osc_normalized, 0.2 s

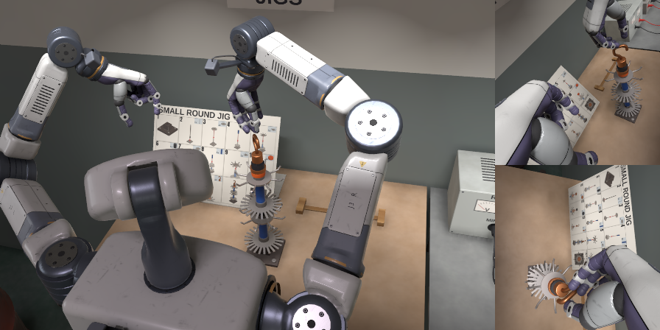R 514 10 438, -25 -34 -91, 54 73 -42, 14, tips 15 32 124, 21 61 125, 4 61 125, -13 62 122, -28 64 110. L 457 253 479, -15 -21 -97, -80 60 0, 36, tips 15 -12 125, 15 -82 125, 7 -44 74, -10 -41 66, -21 -39 60. Base. Camera -361 -301 1075, 73 27 -63, 29 -95 -8

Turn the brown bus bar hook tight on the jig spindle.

[-0.013, -0.018, -0.001, 0.000, -0.001, 0.713, 0.73, 0.000, 0.000, 0.000, 0.000, 0.000, 0.000, 0.000, 0.000, 0.000, 0.000, 0.000, 0.000, 0.000, 0.000, 0.000, 0.000, 0.000, 0.000, 0.000, 0.000, 0.000, 0.24, 0.000, 0.000, 0.000, 0.000, 0.000, 0.000, 0.000, 0.000, 0.000, 0.000, 0.000, 0.000, 0.000, 0.000, 0.000, 0.000, 0.000, 0.000]
